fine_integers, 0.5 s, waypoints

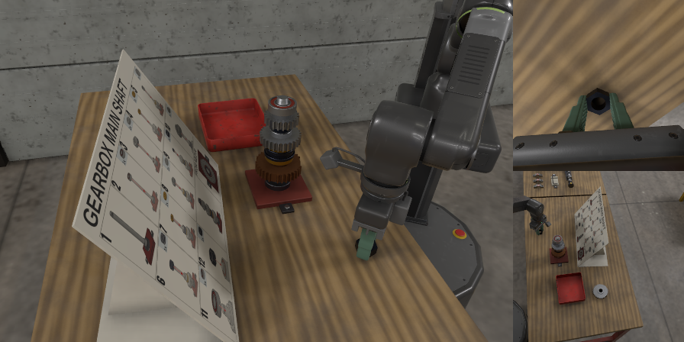R 625 -158 15, 0 0 -100, -99 16 0, 31. Base. Camera 1137 -200 537, -75 -23 -61, -31 95 2
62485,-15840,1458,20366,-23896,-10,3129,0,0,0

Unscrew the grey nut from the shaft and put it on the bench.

62551,-15887,1391,20373,-23901,-6,5029,2,-4,0
